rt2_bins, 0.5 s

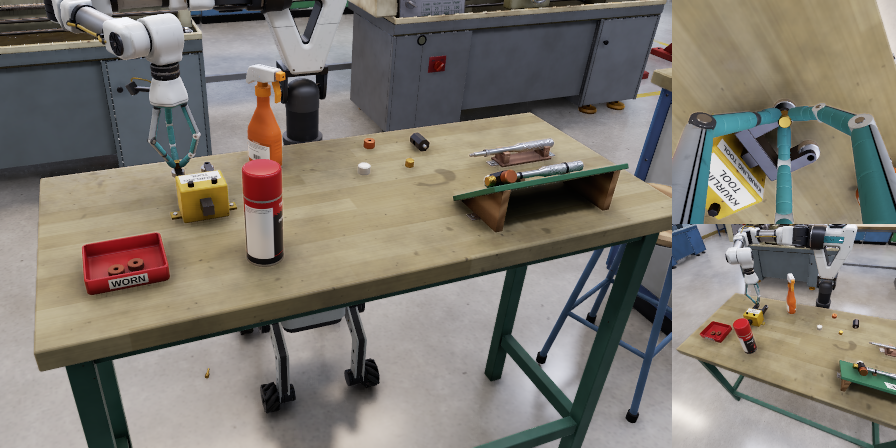R 350 -412 1059, 0 0 -100, -53 85 0, 9, tips 0 -10 199, 10 6 199, -10 6 199. Base. Camera 1678 -504 1714, -79 29 -54, 33 94 3

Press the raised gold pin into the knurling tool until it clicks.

0 127 128 128 128 128 128 232 128 113 133 147 139 135 109 139 135 128 128 128
